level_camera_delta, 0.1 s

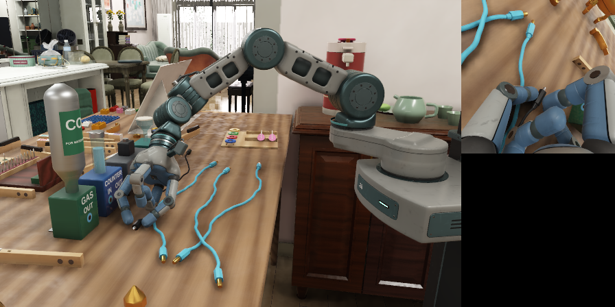R -180 364 737, -17 67 -72, -98 -3 20, 18, tips 0 -13 157, 21 0 125, 0 24 157, 24 0 98. Base. Camera 380, 0 29 96, 100 0 0

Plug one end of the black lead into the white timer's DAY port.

R500501500500500500495t500499501i500500501m500494501r500500500 B500500500
